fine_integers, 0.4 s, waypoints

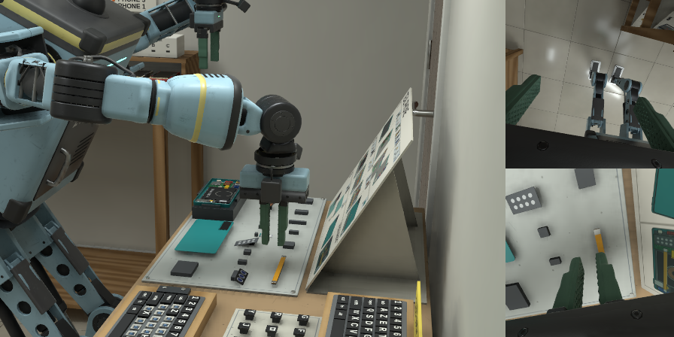R 585 -393 907, 0 0 -100, 100 -2 0, 16. L 329 230 1105, 0 0 -100, 0 -100 0, 110. Base. Camera 756 -1616 1405, -16 94 -29, 98 17 1
58522,-39344,90734,-22381,-22016,-37,1600,32863,23048,110548,-31411,3,-6,11000,0,0,0

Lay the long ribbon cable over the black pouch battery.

59860,-42309,89777,-22459,-22055,-38,1600,32868,23070,110510,-31413,1,10,11000,3,-2,-1
